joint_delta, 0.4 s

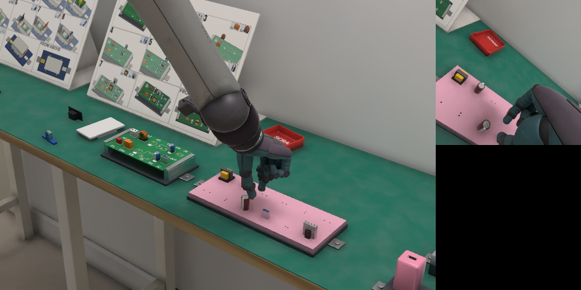R joints 9 68 15 87 -101 -17 48, 598 111 70, 0 1 -100, 64 77 1, 5, tips 15 32 125, 16 61 126, 6 44 74, -9 40 66, -22 39 60. Torso joints 840. Camera 523 -934 726, 0 88 -48, 100 0 0

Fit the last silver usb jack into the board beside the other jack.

R483510458460457462562500t500500500i499500500m500500500r500500500l500500499
